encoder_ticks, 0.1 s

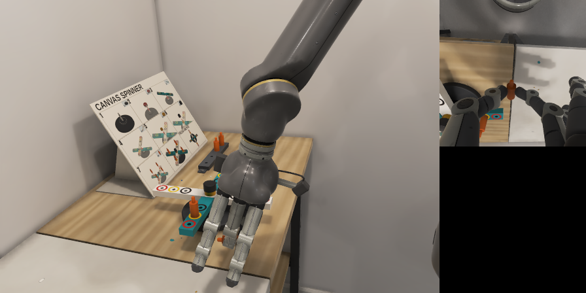R joints 9 28 45 129 -52 26 -58, 458 254 85, 18 17 -97, -55 84 4, 13, tips 0 -22 175, 30 110 168, 0 14 177, -30 112 168. Torso joints 759. Base. Camera 8 607 508, 74 -55 -39, -61 -79 -6
2150,2361,2556,3518,1452,2340,1390,13,0,-22,175,30,110,168,0,14,177,-30,112,168,759,0,0,2048

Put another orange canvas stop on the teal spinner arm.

2165,2386,2568,3424,1528,2515,1362,0,0,-19,175,30,111,168,0,11,176,-30,117,164,758,0,0,2048
